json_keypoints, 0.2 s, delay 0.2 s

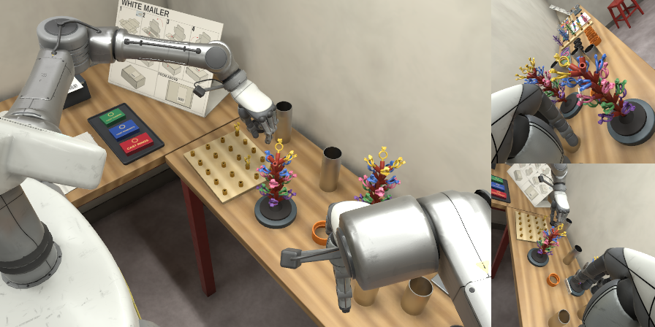R 388 -196 389, 0 0 -100, 71 70 0, 104, tips 9 -10 133, 25 112 135, 7 113 135, -11 113 131. L 648 274 163, 14 -9 -99, -16 98 -11, 13, tips 15 -30 134, 16 -71 136, 7 -47 80, -11 -43 71. Base. Camera 69 -405 960, 43 56 -71, 77 -64 -3
{"right": {"points": [388.0, -196.0, 508.8, 343.8, -239.5, 388.9, 432.2, -152.9, 388.8], "thumb": [8.8, -10.0, 133.1], "index": [24.9, 112.3, 134.9], "middle": [6.5, 112.7, 135.3], "ring": [-11.4, 113.1, 131.3]}, "left": {"points": [632.1, 285.0, 281.3, 645.9, 290.2, 161.0, 651.1, 258.1, 164.7], "thumb": [15.2, -30.0, 134.2], "index": [16.0, -70.9, 135.5], "middle": [7.1, -46.9, 79.6], "ring": [-11.0, -43.0, 70.9]}, "base": [0.0, 0.0, 0.000]}

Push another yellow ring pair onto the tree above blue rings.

{"right": {"points": [387.6, -195.5, 508.9, 343.5, -239.2, 389.0, 431.8, -152.6, 388.8], "thumb": [8.8, -9.9, 133.1], "index": [24.9, 112.2, 134.9], "ring": [-11.4, 113.0, 131.4]}, "left": {"points": [595.8, 332.8, 224.2, 642.8, 334.3, 112.6, 640.6, 301.5, 116.1], "thumb": [15.5, -29.9, 134.3], "index": [16.3, -70.1, 135.4], "middle": [7.0, -47.0, 79.8], "ring": [-11.0, -43.1, 70.5]}}
